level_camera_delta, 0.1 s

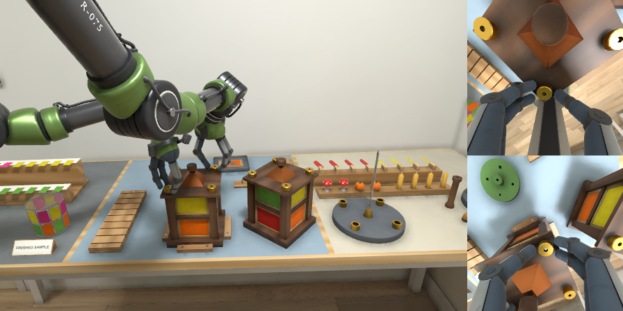R -74 431 872, 5 100 -2, 93 -6 -35, 29, tips 0 -23 145, 12 23 146, -12 23 146. L -191 431 756, -5 100 4, 68 6 -73, 28, tips 0 23 145, 12 -22 146, -12 -22 146. Base. Camera 624, -2 42 91, 100 4 0

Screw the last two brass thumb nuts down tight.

R499499499499426501503t500498501i500501501m500501500 L501500501500432499503t500501500i500499501m500499501 B500500500
